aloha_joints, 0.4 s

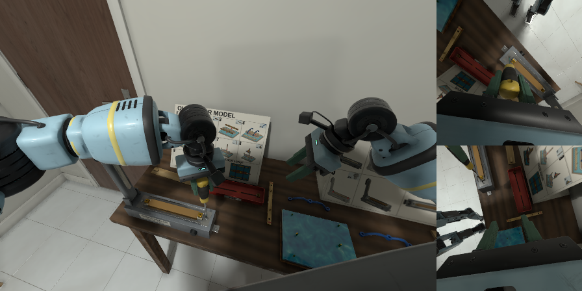R joints 42 59 -18 125 -95 92 -15, 391 -275 271, 22 41 -88, 88 -47 1, 50. L joints 102 10 -95 94 -87 85 -90, 403 -26 230, -1 -1 -100, -10 99 -1, 33. Torso joints 508. Base. Head -10 41. Camera 109 -15 641, 74 -14 -66, -18 -98 0
[1.784, 0.166, -1.651, 1.646, -1.527, 1.487, -1.563, 0.30, 0.732, 1.038, -0.315, 2.185, -1.661, 1.598, -0.262, 0.46, 0.508, 0.000, 0.000, 0.000, -0.182, 0.715]

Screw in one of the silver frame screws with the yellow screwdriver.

[1.787, 0.170, -1.655, 1.650, -1.521, 1.485, -0.676, 0.00, 0.732, 1.038, -0.315, 2.185, -1.661, 1.597, -0.262, 0.55, 0.508, 0.000, 0.000, 0.000, -0.183, 0.714]
